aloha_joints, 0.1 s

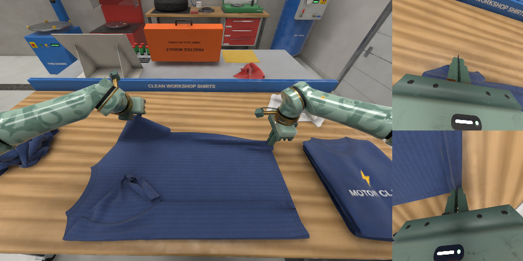R joints 87 47 -90 85 -127 93 -78, 558 -293 868, 6 0 -100, 100 0 6, 4. L joints 82 46 -79 104 -162 83 39, 628 221 963, 68 0 -74, 0 -100 0, 3. Torso joints 296. Base. Head 0 46. Camera 164 0 1333, 70 0 -72, 0 -100 0
[1.435, 0.802, -1.372, 1.815, -2.833, 1.446, 0.677, 0.03, 1.522, 0.814, -1.576, 1.482, -2.221, 1.623, -1.365, 0.04, 0.296, 0.000, 0.000, 0.000, 0.000, 0.799]

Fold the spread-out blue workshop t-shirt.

[1.464, 0.866, -1.374, 1.961, -2.845, 1.538, 0.695, 0.00, 1.515, 0.868, -1.567, 1.584, -2.254, 1.597, -1.300, 0.02, 0.296, 0.000, 0.000, 0.000, 0.000, 0.799]
